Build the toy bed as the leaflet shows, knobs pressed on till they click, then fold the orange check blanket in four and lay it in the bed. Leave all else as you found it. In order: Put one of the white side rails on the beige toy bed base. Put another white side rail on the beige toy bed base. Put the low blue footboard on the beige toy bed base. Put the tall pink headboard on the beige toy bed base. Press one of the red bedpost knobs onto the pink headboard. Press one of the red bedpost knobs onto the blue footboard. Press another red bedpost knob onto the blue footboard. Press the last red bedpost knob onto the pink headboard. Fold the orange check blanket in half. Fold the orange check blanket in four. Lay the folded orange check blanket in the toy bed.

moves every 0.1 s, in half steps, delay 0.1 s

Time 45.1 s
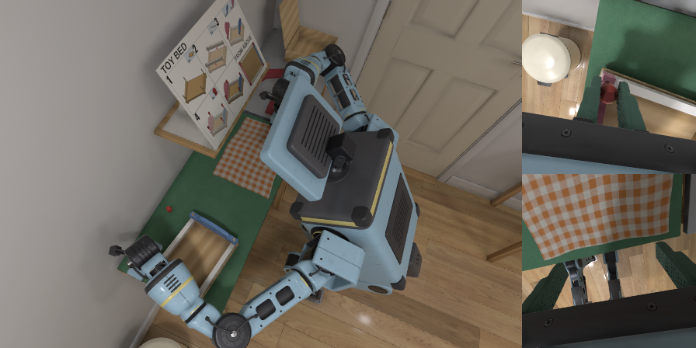C559 R530748443499600500539501592110e577710503 L424767317481598508539500592020e494731266

L502502501
hold
L501506503
L501512503
L500518500
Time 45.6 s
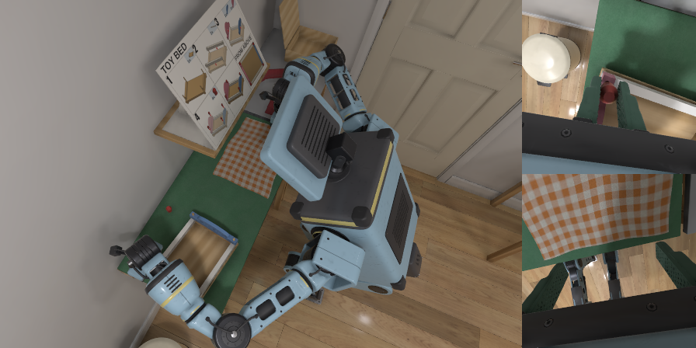C559 R530748443499600500539501592110e577710503 L425768318481598508539500592020e494732266

L500518500502500501500
L500512500
hold
hold
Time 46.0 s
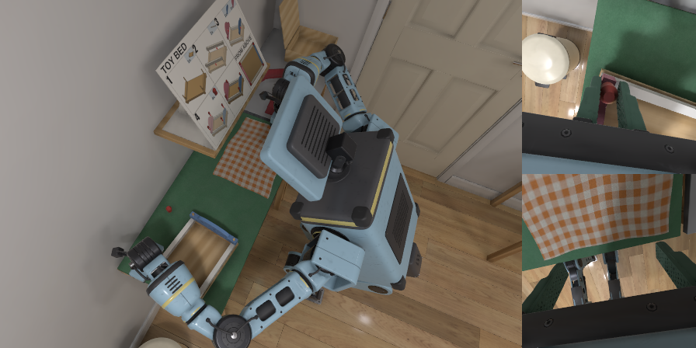C559 R530748443499600500539501592110e577710503 L425771317481598509539499592020e495733265

hold
L500508500
L500516500
L500518500
L500526500
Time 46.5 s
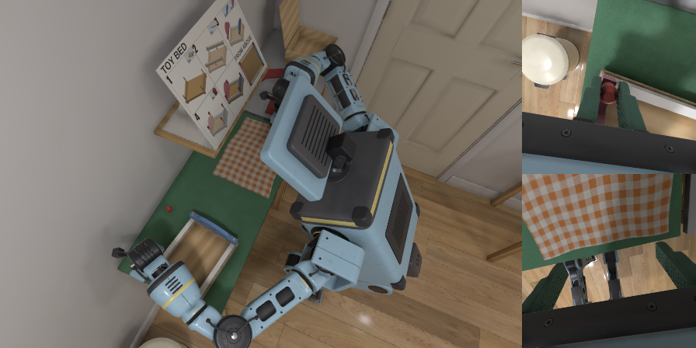C559 R530748443499600500539501592110e577710503 L425771317480597509539499592020e495733265

hold
hold
hold
L500506500e500490500
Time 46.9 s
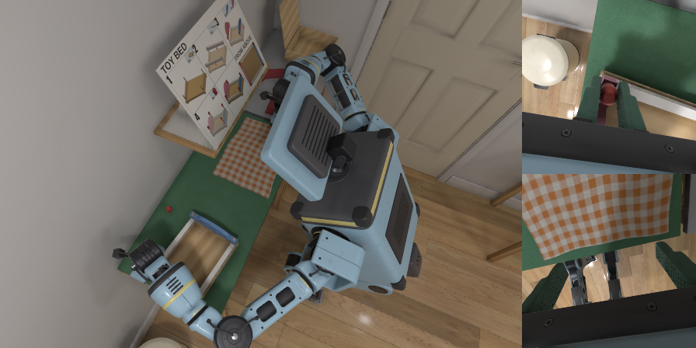C559 R530748443499600500539501592110e576710503 L425772317480597509539499592020e495734265

L500496500e498492504
L500492500e496496505
hold
hold
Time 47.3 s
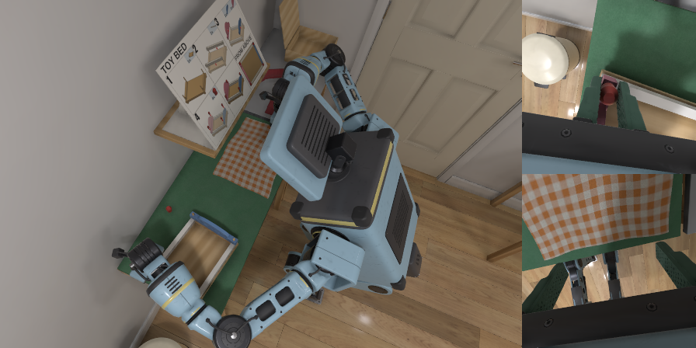C559 R530748443499600500539501592110e577710503 L425772317481598509539499592020e495733265

hold
L500498500
L500502500500500500520
hold
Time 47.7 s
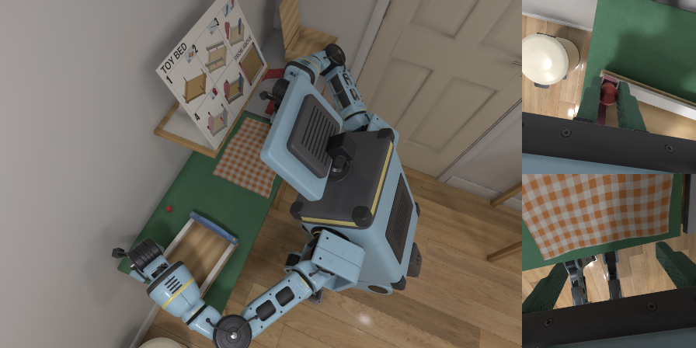C559 R530748443499600500539501592110e577710503 L424772317480598509539499592030e495733265

hold
hold
L502498501
L502478501
L497456501
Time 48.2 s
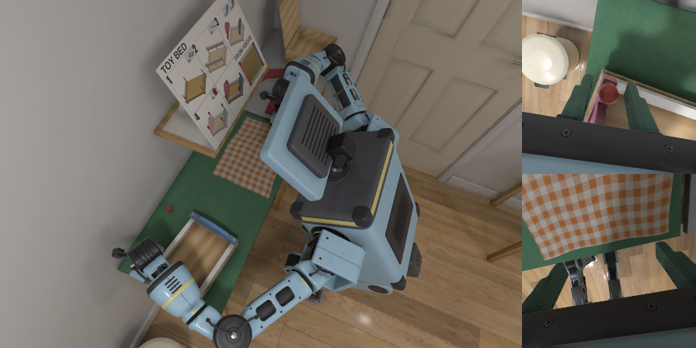C559 R530748443499600500539501592110e577710503 L425772317481598509539499592040e495733265

L476438510
L462434523500502500504
L475460555498502499500
Re500502500 L497492579e474484547
